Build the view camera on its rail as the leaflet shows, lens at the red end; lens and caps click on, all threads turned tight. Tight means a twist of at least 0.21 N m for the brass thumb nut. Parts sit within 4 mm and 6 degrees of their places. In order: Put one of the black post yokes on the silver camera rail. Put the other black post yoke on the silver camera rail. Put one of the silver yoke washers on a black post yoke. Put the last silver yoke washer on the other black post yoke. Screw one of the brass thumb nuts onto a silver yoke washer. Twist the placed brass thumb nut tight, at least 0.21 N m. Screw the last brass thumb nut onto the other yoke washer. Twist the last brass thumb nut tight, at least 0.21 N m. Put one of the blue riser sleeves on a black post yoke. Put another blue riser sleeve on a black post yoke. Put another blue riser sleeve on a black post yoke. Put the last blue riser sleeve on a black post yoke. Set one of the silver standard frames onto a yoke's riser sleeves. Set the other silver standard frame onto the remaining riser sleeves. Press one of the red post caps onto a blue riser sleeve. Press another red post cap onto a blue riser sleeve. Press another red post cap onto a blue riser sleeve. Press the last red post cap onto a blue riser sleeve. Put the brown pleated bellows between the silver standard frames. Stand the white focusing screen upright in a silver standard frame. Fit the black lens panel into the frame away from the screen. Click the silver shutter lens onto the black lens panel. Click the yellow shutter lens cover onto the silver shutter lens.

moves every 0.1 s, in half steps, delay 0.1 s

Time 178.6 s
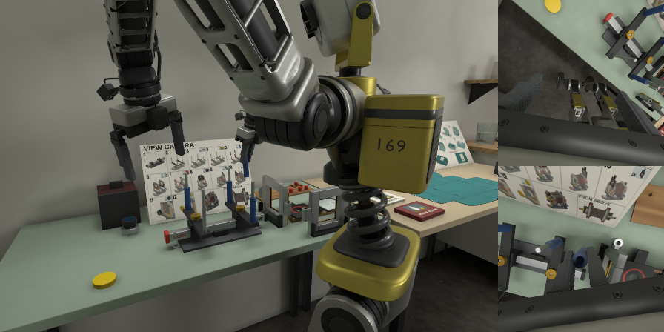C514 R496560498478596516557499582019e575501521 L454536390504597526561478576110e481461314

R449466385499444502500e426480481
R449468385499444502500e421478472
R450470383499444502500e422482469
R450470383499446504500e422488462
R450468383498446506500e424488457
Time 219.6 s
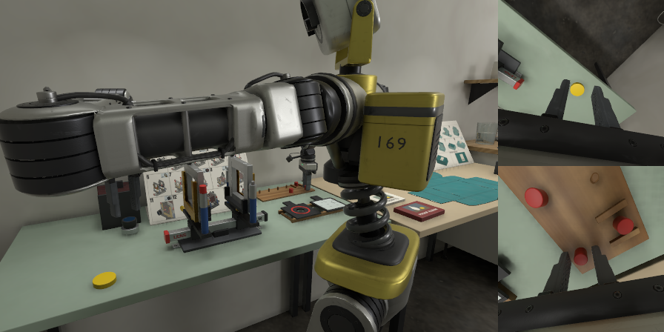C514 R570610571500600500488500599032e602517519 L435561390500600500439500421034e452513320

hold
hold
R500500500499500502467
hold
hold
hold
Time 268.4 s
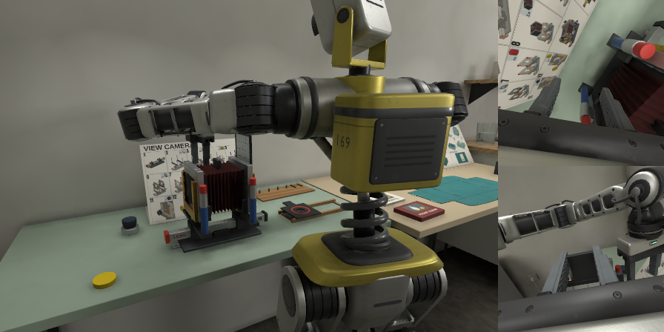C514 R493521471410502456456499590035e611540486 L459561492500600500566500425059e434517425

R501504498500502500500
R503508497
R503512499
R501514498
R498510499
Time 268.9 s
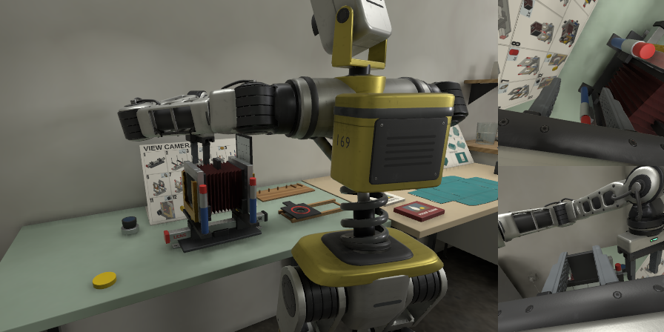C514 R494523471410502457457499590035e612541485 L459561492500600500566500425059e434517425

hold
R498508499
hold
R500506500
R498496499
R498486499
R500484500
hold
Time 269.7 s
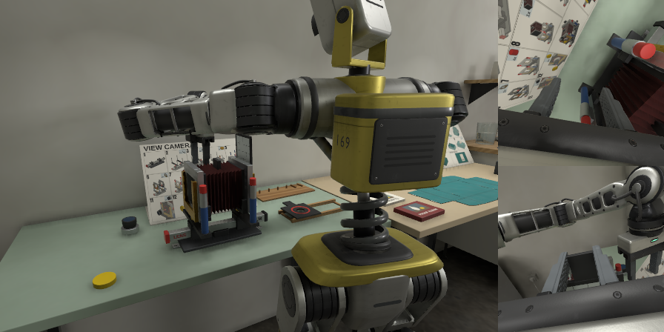C514 R494522471410502457457499590035e612541486 L459561492500600500566500425059e434517425

hold
hold
R498506499
R496512499
R496516499
R497514501
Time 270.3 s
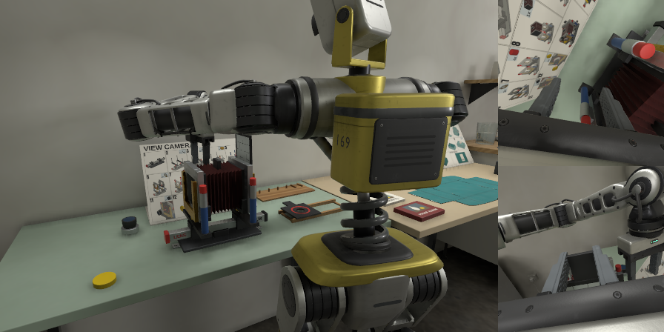C514 R493522470410502457457499590035e612541486 L459561492500600500566500425059e434517425

hold
R500502500
hold
hold
R500524500
R502548501
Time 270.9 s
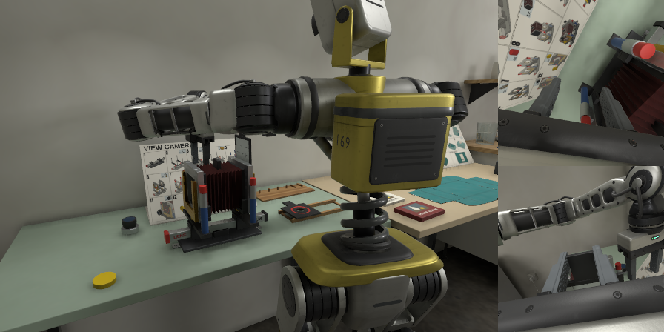C514 R493524470410502457457499590035e612542485 L459561492500600500566500425059e434517425

R502562501
R500564500
R500568500
R502564501
R502552501
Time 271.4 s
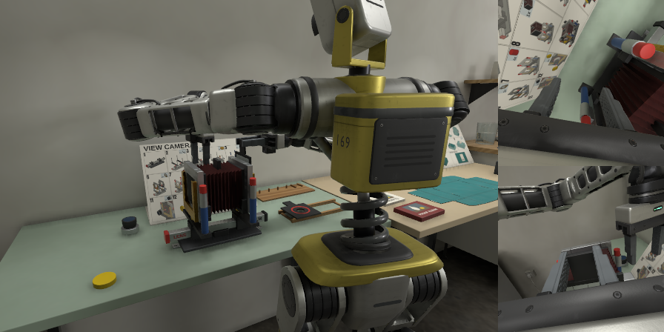C514 R493540470410502457457499590035e612552479 L459561492500600500566500425059e434517425

R500536500
R499518502
R500504500
hold
hold
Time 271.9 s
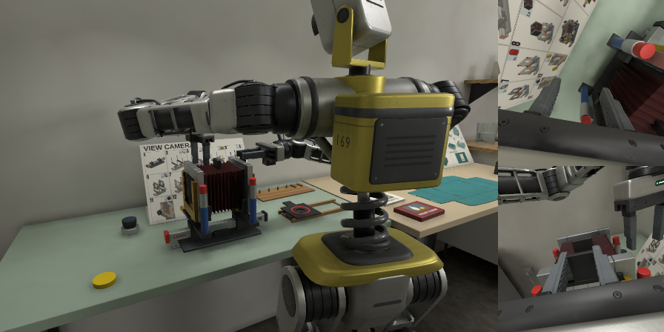C514 R493548470410502457457499590035e612556475 L459561492500600500566500425059e434517425

R500500500500500500517
hold
hold
R500500500
R512500507
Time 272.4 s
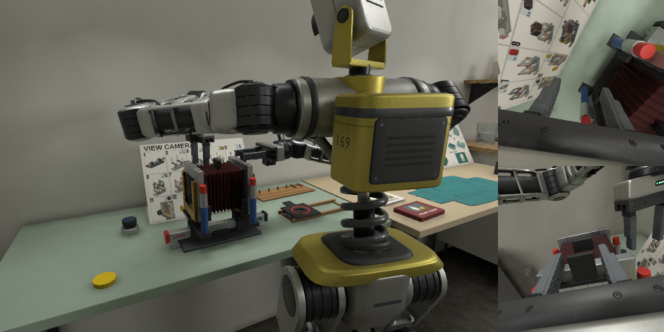C514 R493548471410502457457499590052e612556475 L459561492500600500566500425059e434517425

R536500518
R562504528506498489500
R584510532518496470500
R595516531530494456500
R598522528537492446500
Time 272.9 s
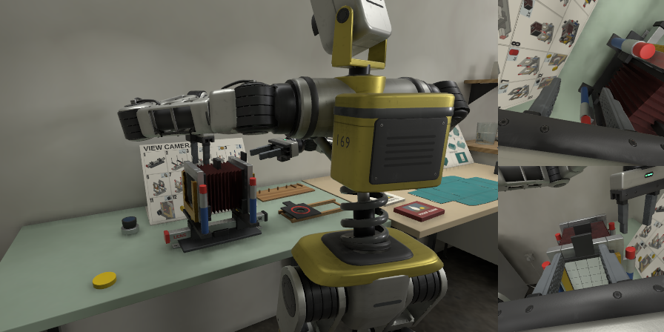C514 R508549476412518456455498589052e623551479 L459561492500600500566500425059e434517425

R599526527540492440500
R602528525540490438500e544392525
R609528528542490439500e535400515
R616526533542490439500
R623524536540490438500
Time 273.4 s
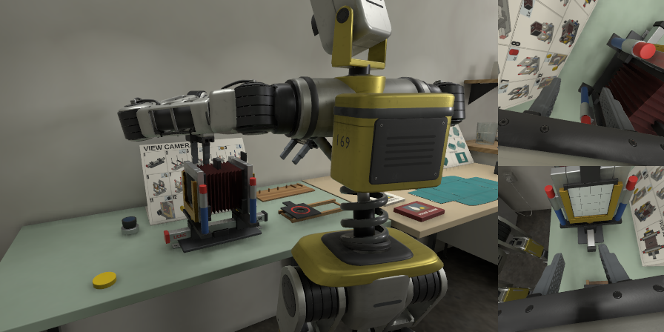C514 R536556484441574468445492583052e638523486 L459561492500600500566500425059e434517425

R627522537541490436500
R623518538539488436500
R612514538537488437500
R581508528527492450500
R538502512514496475500
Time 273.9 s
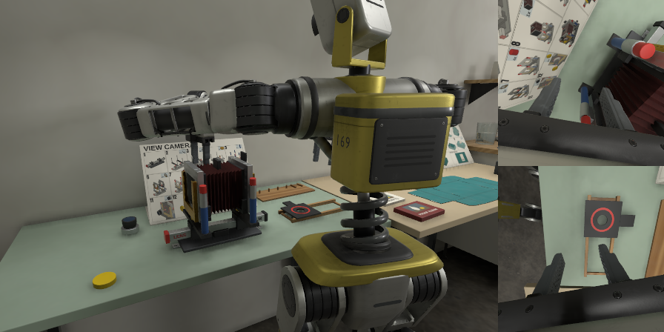C514 R568561493493600497435498576052e643507486 L459561492500600500566500425059e434517425

hold
R500500500
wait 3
R498502499
hold
hold
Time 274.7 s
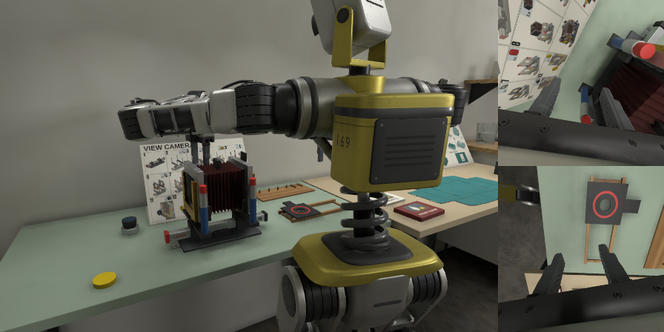C514 R570561494500600500434500575052e642505486 L459561492500600500566500425059e434517425

hold
R500504500 L500504500
R500518500e497510501 L500518500e500514500
R500532500e497524501 L500532500e500528500
R500536500e497532501 L500536500e498534499
R500526500e498528499 L500526500e500530500
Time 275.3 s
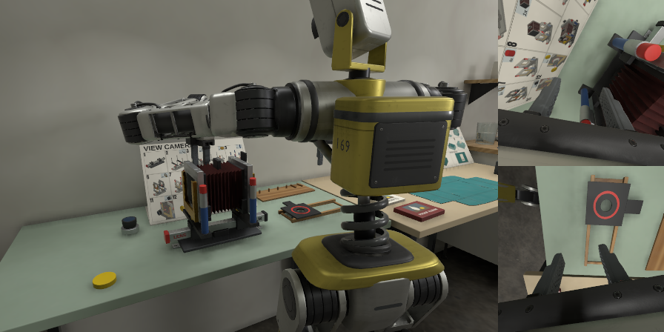C514 R570565494500600500434500575052e642508486 L459565492500600500566500425059e434520425

R500510500 L500510500
hold
hold
hold
hold
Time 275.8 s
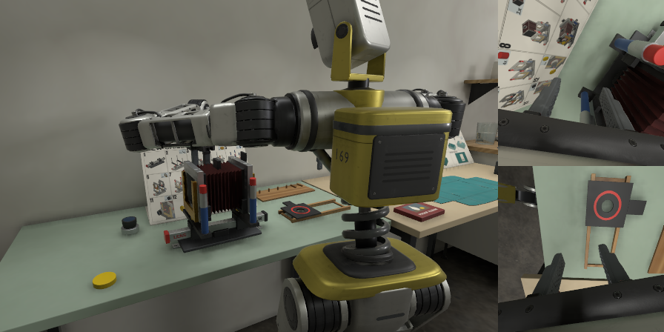C514 R570568494500600500434500575052e642512486 L459568492500600500566500425059e434524425

L465478497503500499500
L431454491504500500500
L418444473506500500500
L424450452
L435456422497500501500
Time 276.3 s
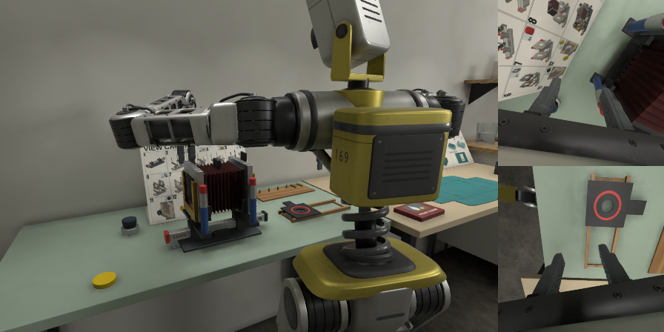C514 R570568494500600500434500575052e642512486 L445559488500600504566503425059e432520419

L448464399496500500500
L464472390496500500500
R500500500501500498500 L479478398496500499500
L490488436496500499500
R500500500 L498498478
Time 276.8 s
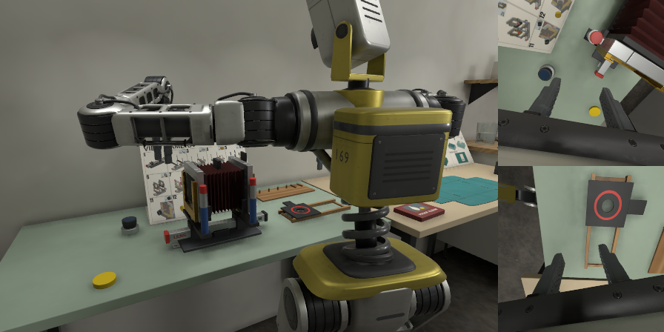C514 R570568494500600500434500575052e642512486 L434550463500600501566501425059e428515395

hold
hold
R500502500
R500510500e500512500 L500510500e499512502
R500526500e500528500 L500526500e500528500
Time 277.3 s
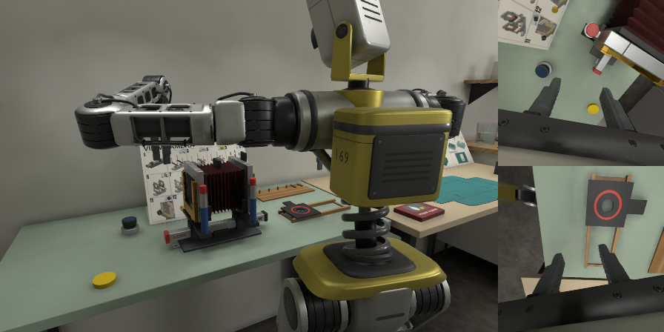C514 R570568494501600500434500575052e642512486 L434551462500600500566500425059e428515393

R500540500e500540500 L500542500e500538500
R500550500e500544500 L500548500e501540498
R500548500e500542500 L500546500e501540498
R500542500e500540500 L500542500e500540500
R500534500e500538500 L500534500e499538502
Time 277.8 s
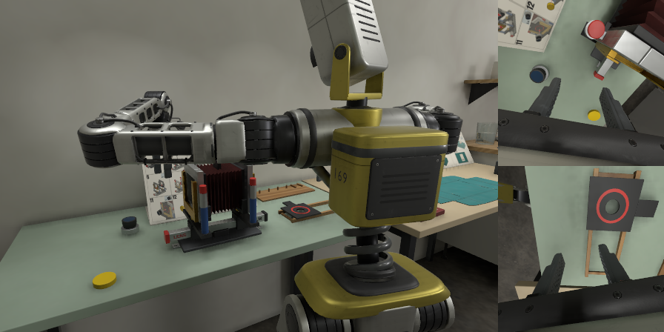C514 R570580494501600500434500575052e642522486 L434562462500600500566500425059e428524392

R500520500e501530498 L500522500e500534504
Re503510499
hold
hold
hold
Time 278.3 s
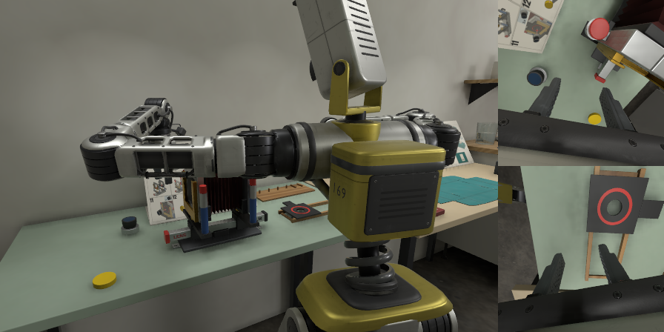C514 R570583494500600500434500575052e642527486 L434566462500600500566500425059e428531393

hold
L478496468504500500500
L456488434506498500500
L444476415502498501500
L446472422496500500500
L466482453
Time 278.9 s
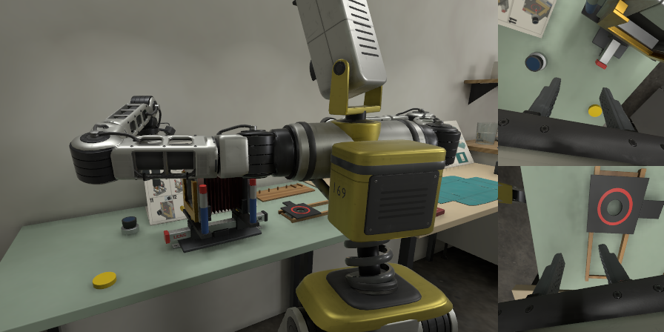C514 R570584494501600500434500575052e642527486 L427563450500600502566502425059e430529380

L487494482
L499498497497500501500
hold
hold
R500502500 L500502500
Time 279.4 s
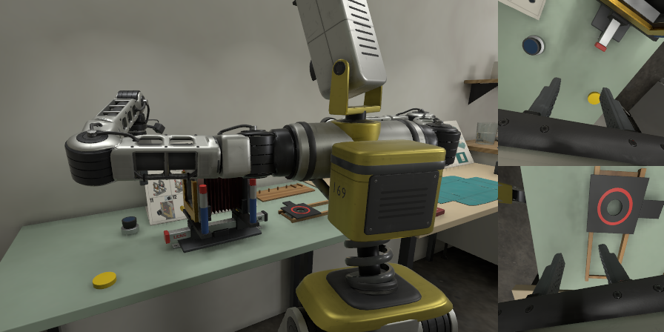C514 R570584494501600500434500575052e642527486 L422561444500600500566500425059e431528376

R500512500e500514500 L500512500e500510500
R500528500e500530500 L500528500e500528500
R500540500e500542500 L500542500e500542500
R500544500e500546500 L500546500e500546500
R500542500e500542500 L500540500e500544500
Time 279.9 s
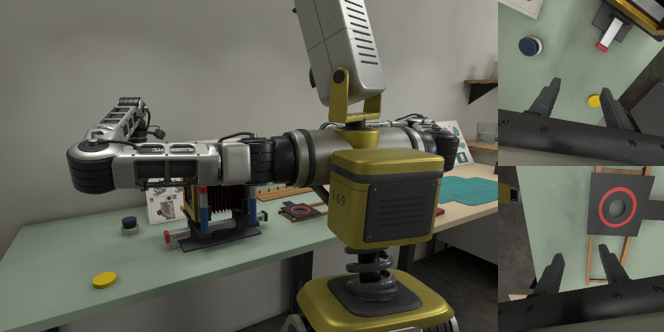C514 R570589494501600500434500575052e642533486 L422566444500600500566500425059e431533376

R500530500e500530500 L500528500e499532502
R500512500
hold
L500502500
hold
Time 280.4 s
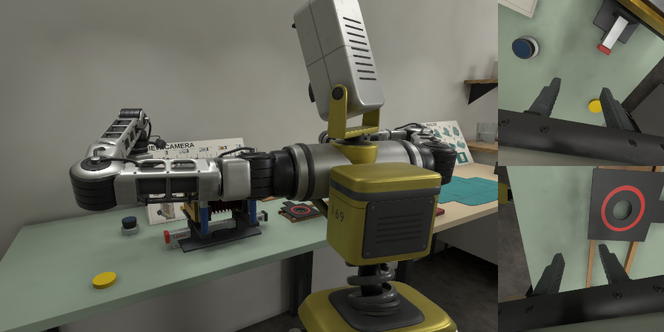C514 R570595494500600500434500575052e642539486 L422572444500600500566500425059e431540376

hold
R526482505
R556462510
R578446514
R584440516
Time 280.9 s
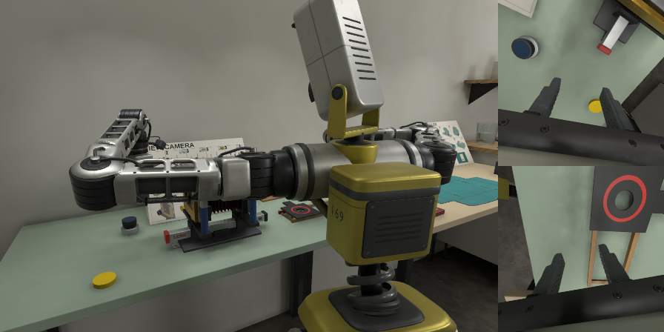C514 R576591495500600500434500575052e647537484 L422573444500600500566500425059e431540376

R581442518
R572450514
R542470507
R514490503
hold
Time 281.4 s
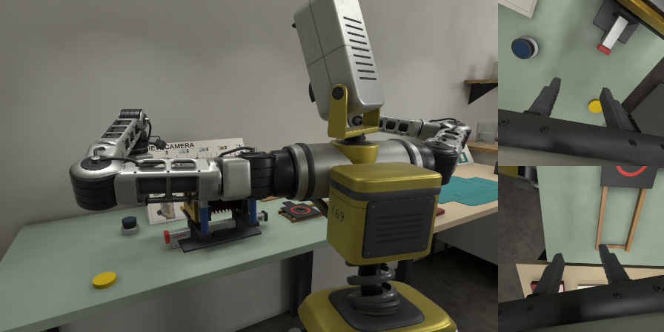C514 R595578499500600500434500575052e661534473 L423573444500600500566500425059e431540376

hold
R500502500 L500500500
R500512500e501506498 L500510500e500510500
R500528500e501522498 L500526500e500528500
R500540500e500540500 L500540500e500544500
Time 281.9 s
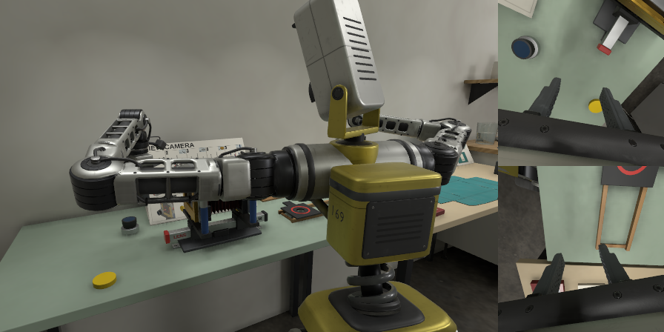C514 R595579499500600500434500575052e661535473 L422574444500600500566500425059e431540376

R500546500e500546500 L499546502e500546500
R500544500e500546500 L500546500e500546500
R500534500e500538500 L500536500e500538500
R500518500 L500518500e499520502
Le500506500
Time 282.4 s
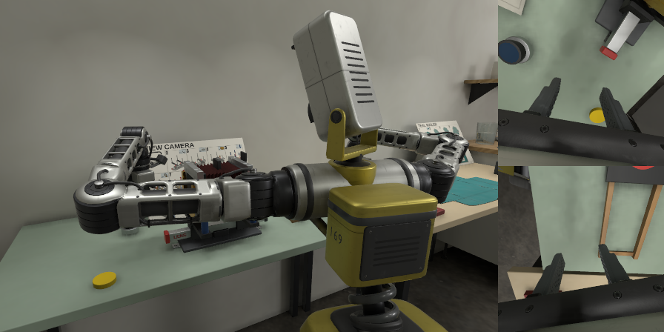C514 R595590499501600500434500575052e661546473 L422585444500600500566500425059e431552376

hold
hold
B498500500
B488500500
B474500500
B464500500
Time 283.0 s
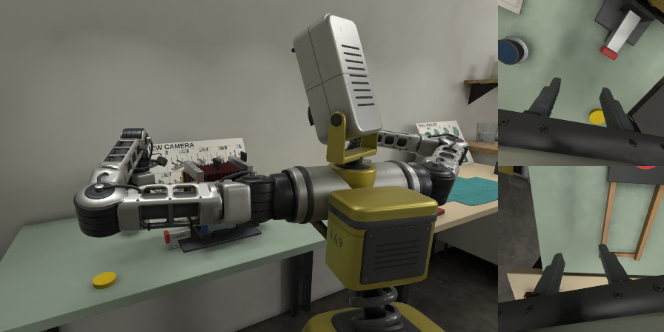C514 R595591498501600500434500575052e662547471 L423586443500600500566500425059e431553375

B465500501
B478500501
B495500504
B507500515
B513500531
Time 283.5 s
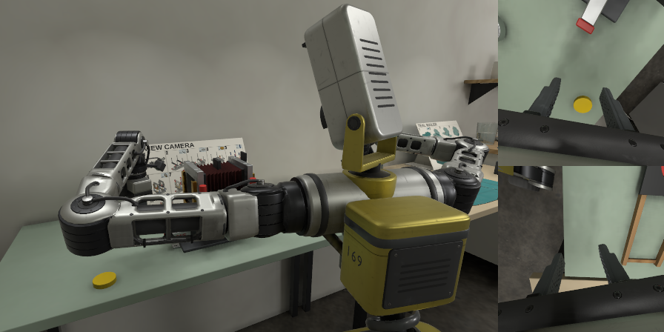C514 R597590484500600501434500575052e664547459 L425585428499600500567500425059e434553361

R497500501 L497500497 B516501547
R496500500 B519501559
B521501566
B522501568
B521502565
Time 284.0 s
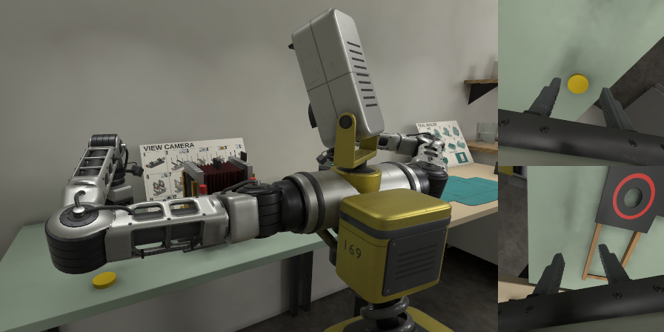C514 R575591497500600500421500562052e645547485 L416585412500600500579500439059e437553346

B519501558
B515501546
R502500501 B510500531
B505500514
R504500500 L501500503 B501500496
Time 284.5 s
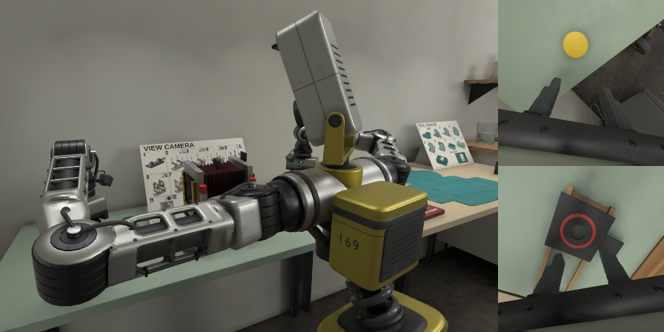C514 R549591507501600500411500545052e621547508 L410586391500600500589500455059e444553332

B501500478
B503500462
L499500502 B505500448
R502500501 L500500504 B506500438
B506500434
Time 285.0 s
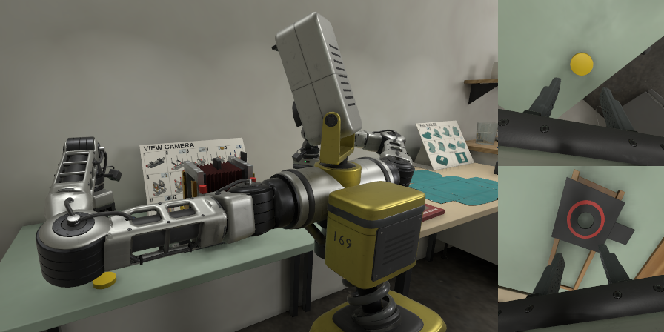C514 R560591508500600500416500554052e631547502 L409586407500600500585500447059e437553344

B506500434
B506499438
B505499448
B503500462
R498500499 L499500497 B501500478
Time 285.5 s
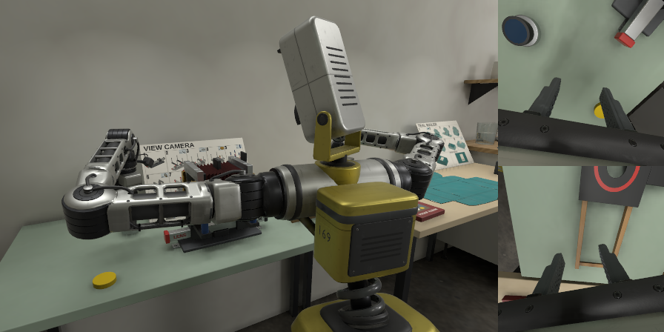C514 R584591507500600500430500572052e652547484 L415585444500600500570500428059e426553377

L497500497
R497500501 L499500497
L499500497
hold
hold
